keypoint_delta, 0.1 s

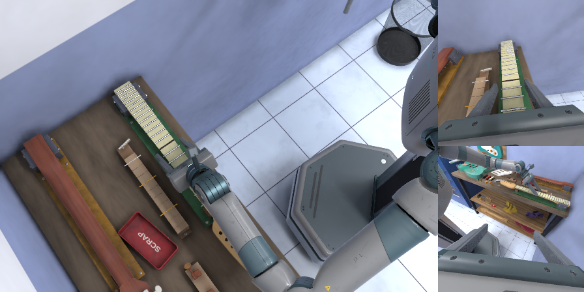R 293 1038 838, -30 67 -68, -87 9 48, 128. L -134 1250 473, -47 61 63, 80 0 60, 74. Base. Camera 1318, 0 93 36, 100 0 0

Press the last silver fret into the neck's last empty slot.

R500500500500500500500500500 L497493500 B500500500
